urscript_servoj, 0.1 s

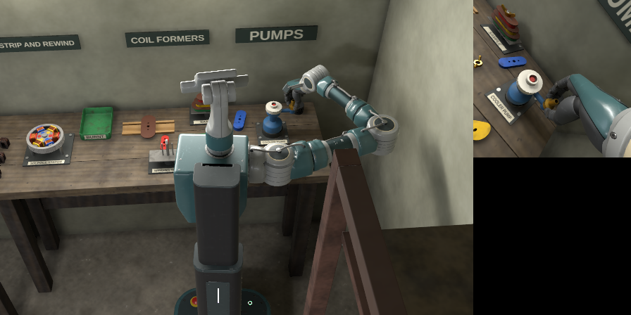R joints 92 71 -92 109 83 -54 14, 542 -249 139, -1 0 -100, 90 44 -1, 18, tips 14 30 124, 24 63 125, 6 64 125, -10 41 57, -21 40 52. Torso joints 653. Base. Camera -1061 -72 1545, 69 1 -73, 3 -100 1
servoj([1.6133, 1.2460, -1.6126, 1.8937, 1.4401, -0.9406, 0.2380])
rq_move(206)
set_thumb([0.014, 0.030, 0.124])
set_index([0.024, 0.063, 0.125])
set_middle([0.006, 0.064, 0.125])
set_ring([-0.010, 0.041, 0.057])
set_little([-0.021, 0.040, 0.052])
set_torso([0.653])
set_base([0.000, 0.000, 0.0000])

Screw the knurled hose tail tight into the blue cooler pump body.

servoj([1.6351, 1.2155, -1.6391, 1.9950, 1.1291, -1.0910, 0.8214])
rq_move(245)
set_thumb([0.017, 0.049, 0.118])
set_index([0.022, 0.054, 0.122])
set_middle([0.006, 0.054, 0.121])
set_ring([-0.009, 0.041, 0.057])
set_base([0.000, 0.000, 0.0001])
